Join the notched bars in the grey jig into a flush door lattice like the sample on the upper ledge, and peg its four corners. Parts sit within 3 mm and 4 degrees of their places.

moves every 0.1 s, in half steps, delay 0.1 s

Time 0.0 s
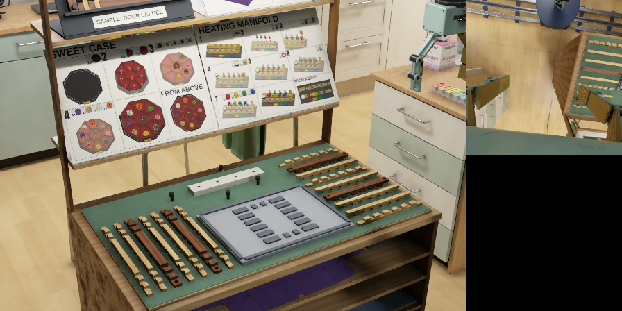C527 R648677698500600500413500452176e682512619

hold
R500506500
R500518500e500518500
R500536500e500536500
R500550497e498546501
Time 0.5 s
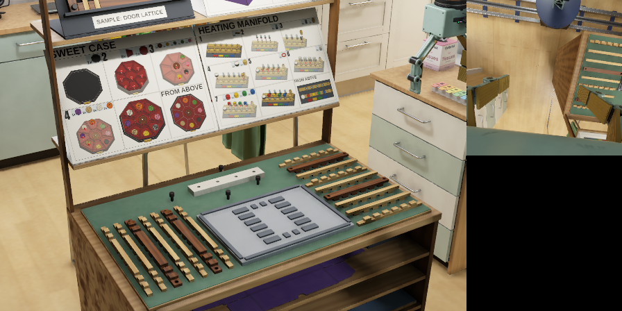C527 R648682698500600500413500452176e682516620

R500550500e498546504
R500546500e498544501
R500542500e500542500
R500534500e502538496
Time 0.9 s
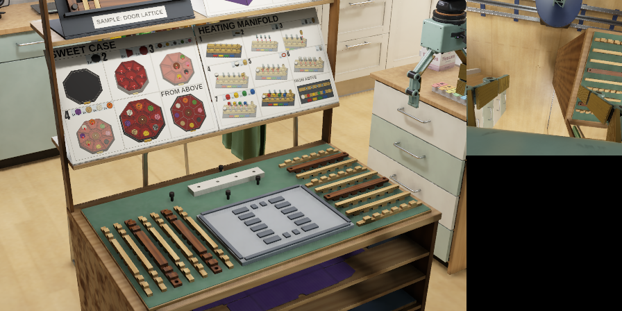C527 R648692698500600500413500452176e682525620

R500518500e504526492
hold
hold
hold
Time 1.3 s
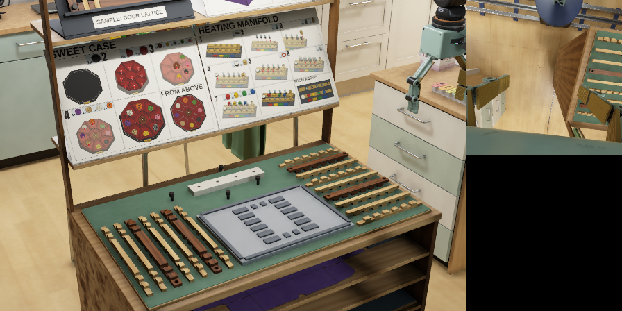C527 R648694698500600500413500452176e683528619

hold
hold
B500507500
B500518500
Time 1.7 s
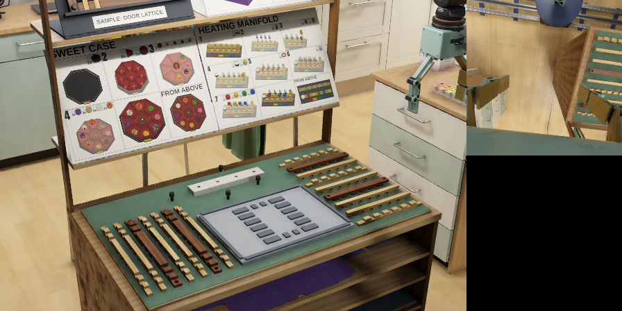C527 R648694698500600500413500451176e682528619

B500527500
B500525500
B500514500
hold
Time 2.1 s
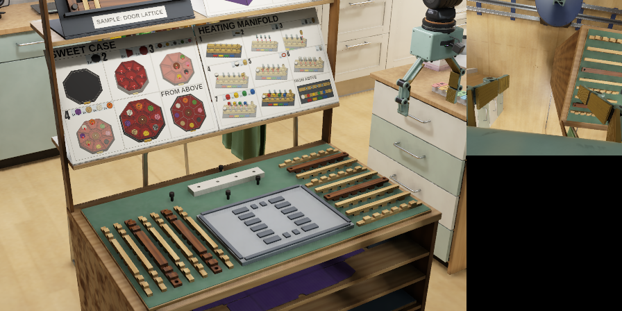C527 R639694693500600500413500452176e673528614

hold
hold
hold
hold
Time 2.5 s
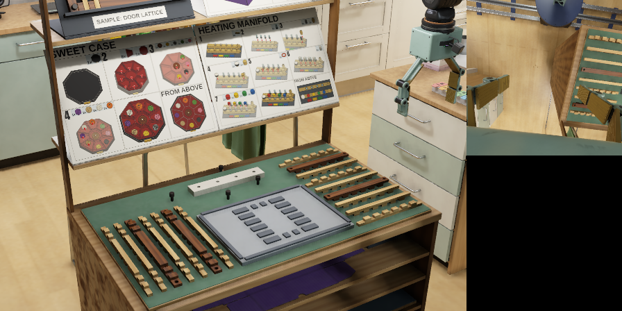C527 R640694694500600500413500451176e674528615

R481506492500486500460
R460514486500472500460
R448518484500464500460
R448518484500462500460
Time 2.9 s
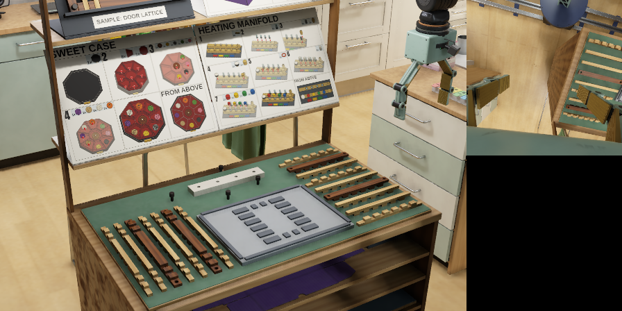C527 R633696691500600500422500437163e670529615

R448516484500462500460
R448518484501462502460
R448516484500462503460
R448516484500462503460
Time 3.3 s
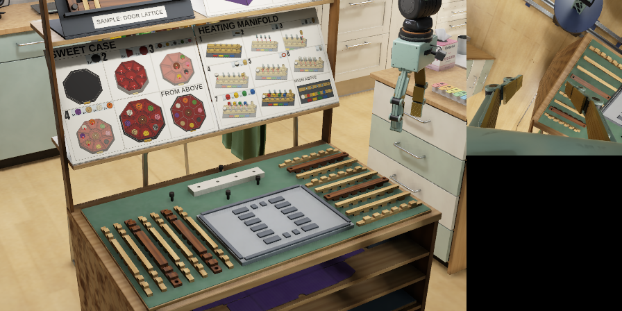C527 R622700688501600500443501418106e663531615

R448518484498462501460
R448518481498462501460
R446518482500462503460
R449516482500462503460
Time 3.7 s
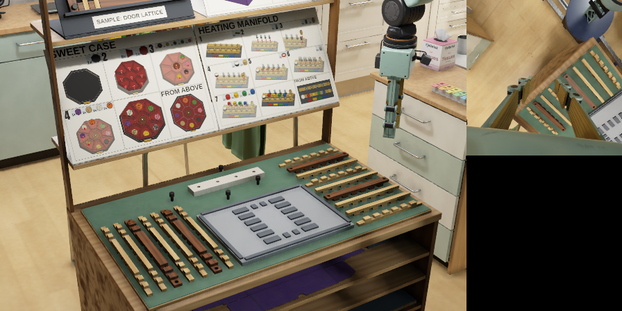C527 R610704684501600500469500405048e656534616

R448518484500462503500
R448518484500464503500
R446518482500464503500
R448516484500462503500
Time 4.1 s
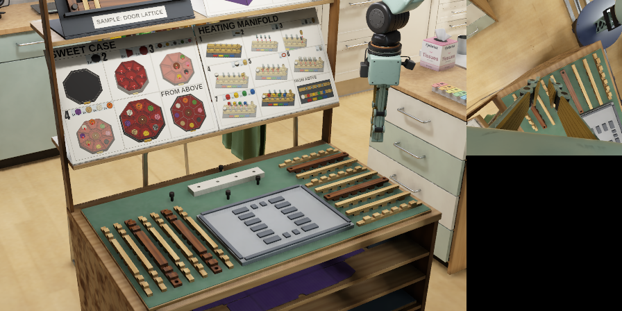C527 R599707680501600500496500400023e649537616

R448518484500462503500
R449518482500462503500
R448518481500462503500
R448518484498462501500
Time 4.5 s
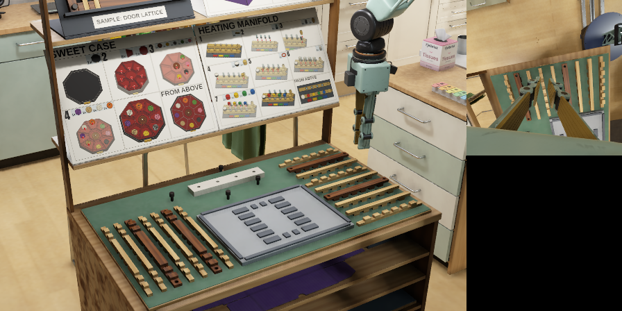C527 R588711676500600500525500403023e641540616

R448522484498464501500
R452528485500466503500
R467532488500476503500
R482532494501488502500
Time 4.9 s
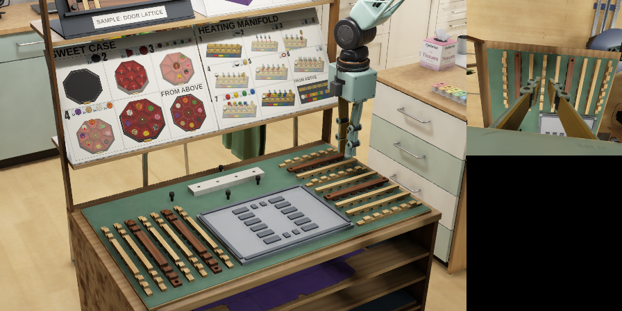C527 R579717673501600500547499412023e633545617

R494524499
R499510498
R500502500500500503500
hold
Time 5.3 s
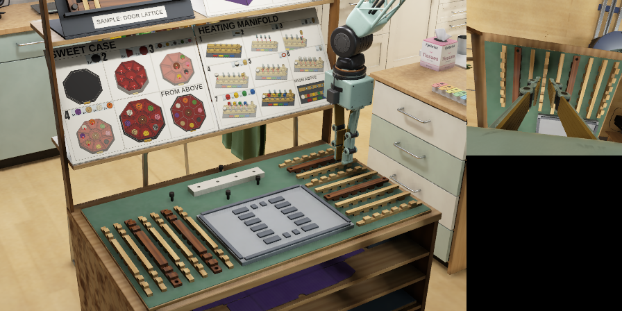C527 R578720673500600500549500413023e632546618

R502500499
hold
hold
hold
hold
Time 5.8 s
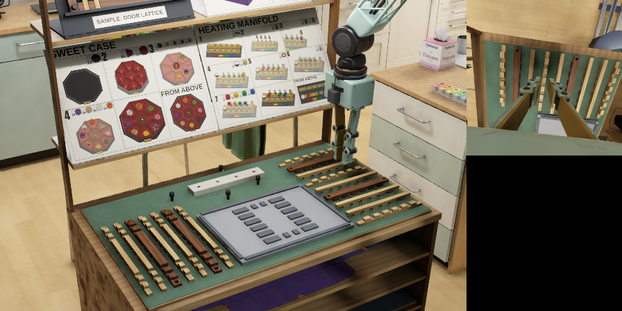C527 R578720673500600500549500413023e632546618

R500518500
R500538500
R498550501
R500542500
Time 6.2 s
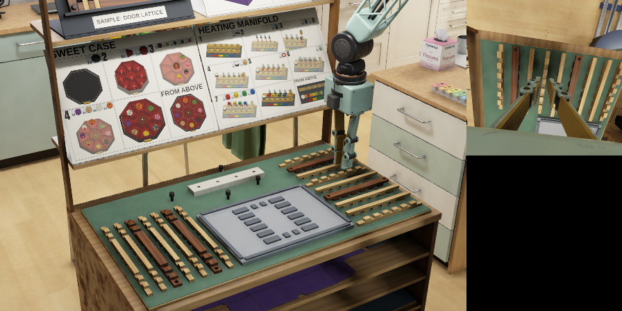C527 R578726673500600500548500413023e629549621

R500530500
R500522500
R499510498
hold
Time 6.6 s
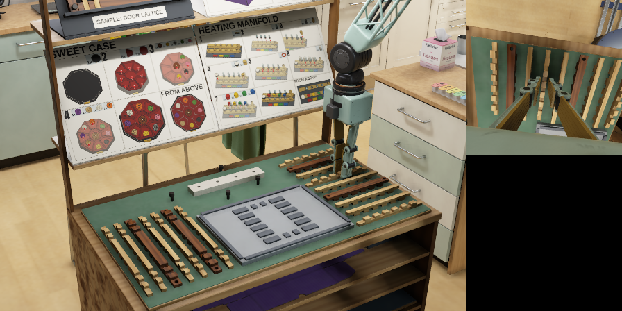C527 R578731673500600500548500413023e627552623

hold
R498500501500500500478
hold
R500500500
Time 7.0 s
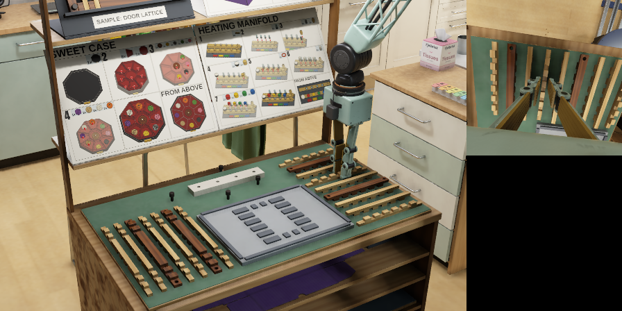C527 R577731673500600500548500413022e627552623

hold
hold
hold
hold
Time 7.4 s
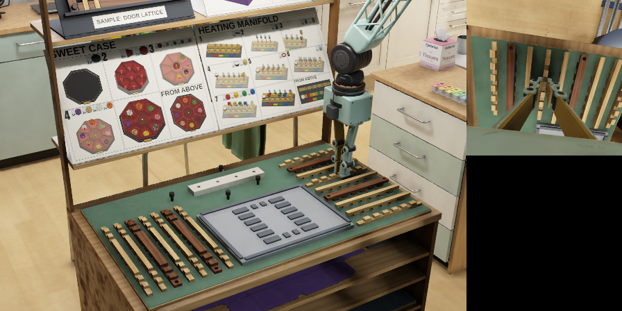C527 R578731673500600500548500413011e627552623

hold
R499458498500502500500
R494424492500506500500
R479428471500518500500
R459468453499530498500
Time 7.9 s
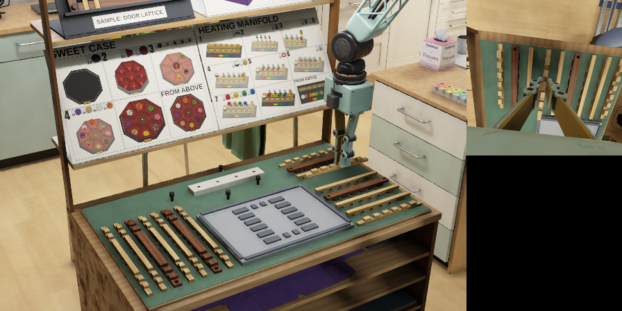C527 R576720671499600501543501410011e631546617

R452494441497536497500
R452498439499538498500
R453502440498538501500
R453500440498538501500
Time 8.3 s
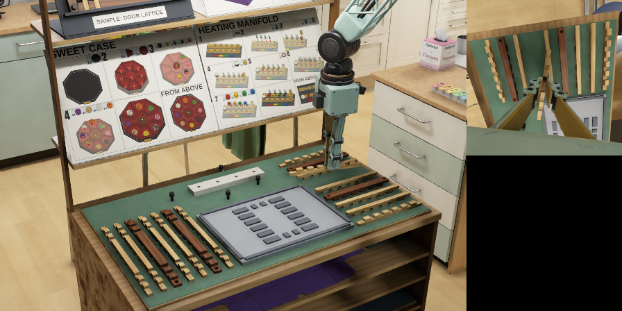C527 R565719658501600501516501401011e625545609

R452500441498536501500
R450500440498536501500
R450502440497538503500
R452500441497538503500
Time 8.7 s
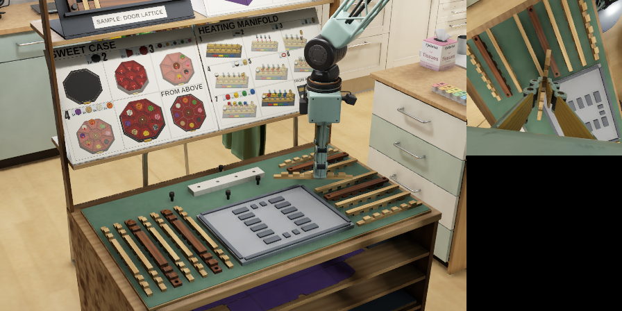C527 R555719645501600501488501401011e619546602

R452500441498538501500
R452500441498538501500
R452502441500536503500
R452502441498536504500
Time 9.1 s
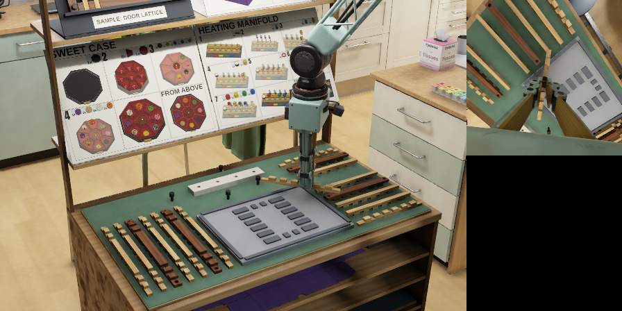C527 R545719633501600501461501408011e613547595

R452500439497538503500
R452500441498538501500
R452500441498536501500
R452500441498536501500
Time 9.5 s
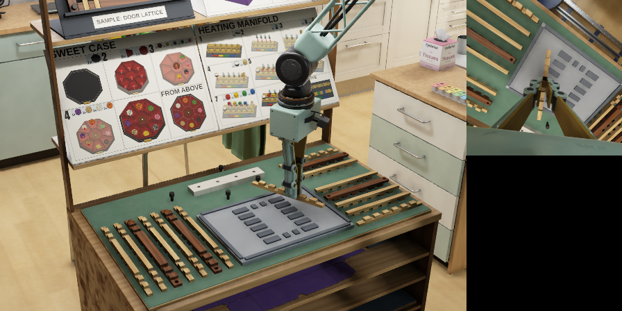C527 R534719620501600501437501422011e608548587

R452502441498538501500
R452502441498538501500
R453506443500536503500
R458512446498532504500
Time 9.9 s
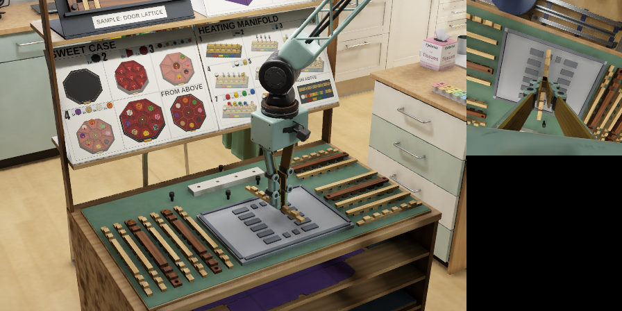C527 R524720608501600501418502443011e602551580

R472522466498520504500
R489530486497508503500
R499524498
R501512502498500501500
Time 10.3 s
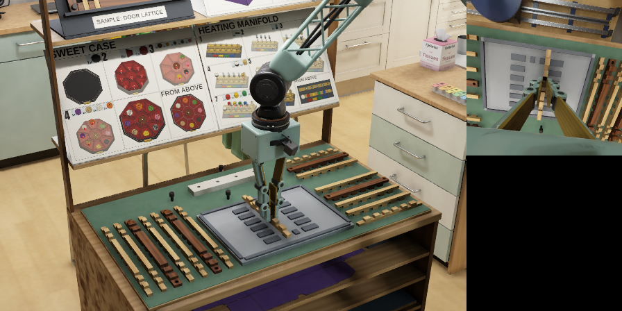C527 R521725603500600500413500451011e597554579

hold
hold
hold
hold
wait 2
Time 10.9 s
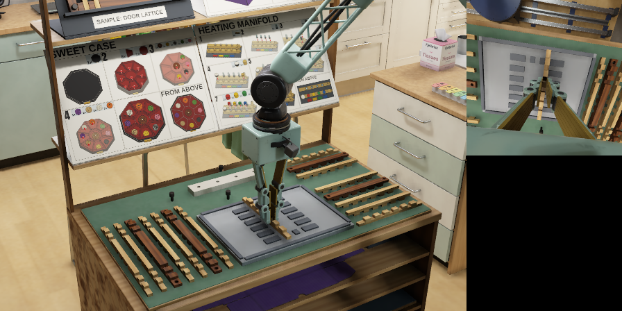C527 R521725603500600500413500451011e598554579

hold
R498502501
R500506503
R500510503
R500510500
R500510500
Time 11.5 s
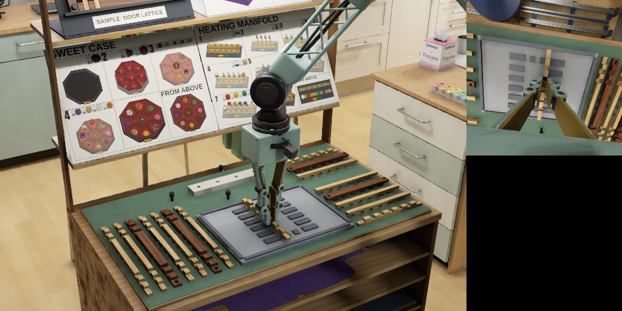C527 R521727604500600500413500451011e597555580

R500510500
R500510500
hold
R500502500
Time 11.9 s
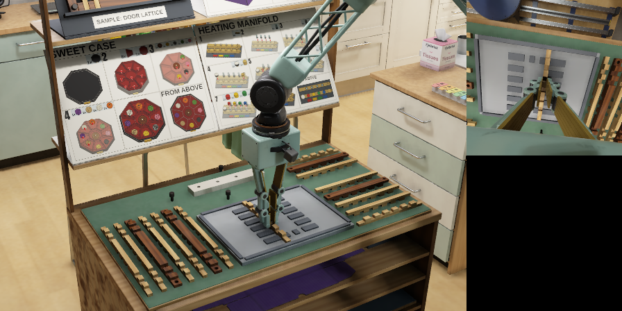C527 R521728603500600500413500451011e596556580

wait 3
R500504500500502500510
R500504500500502500506
R500504500500500500500
hold
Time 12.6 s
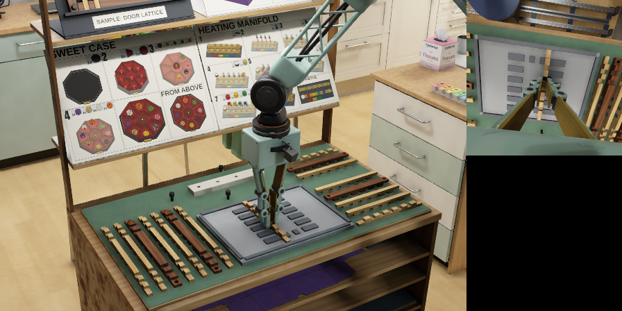C527 R521729604500600500413500451017e596556580

hold
hold
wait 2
R507466502500496500500
R519434505500490500500
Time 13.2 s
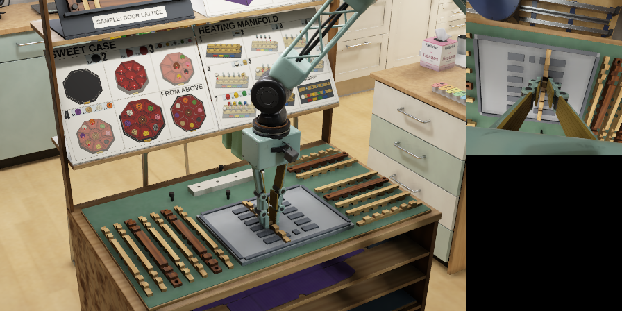C527 R521727604500600500413500450017e597555580

R542440510500480500500
R560478513499468498500
R570500515499464498500
R572496515502462499505
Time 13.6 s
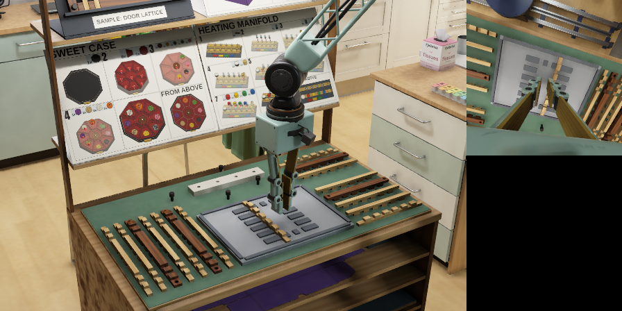C527 R532719606499600500425499434017e607547580

R571498517500462497500
R570500515500464497500
R572500515500464497500
R571498514500464497500
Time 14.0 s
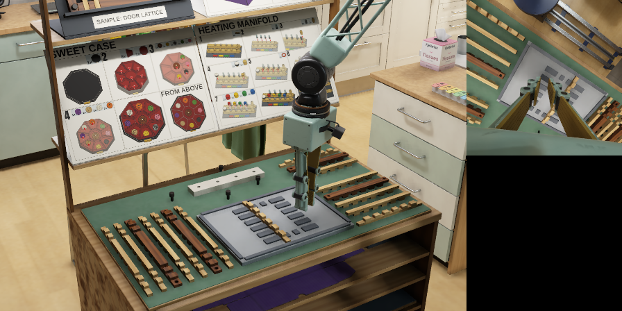C527 R547719610498600500446499416022e616541582

R570500515500462497500
R571500517500462497500
R570498515500464497500
R570498515502464496500
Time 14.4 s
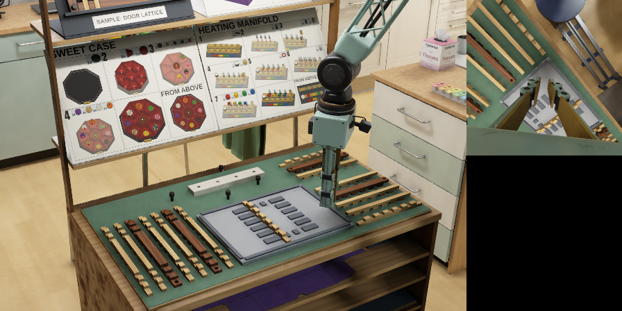C527 R562719613498600500471499404022e624537584

R570500515502464496500
R570500515500464497500
R571498517500464497500
R571498517500464497500
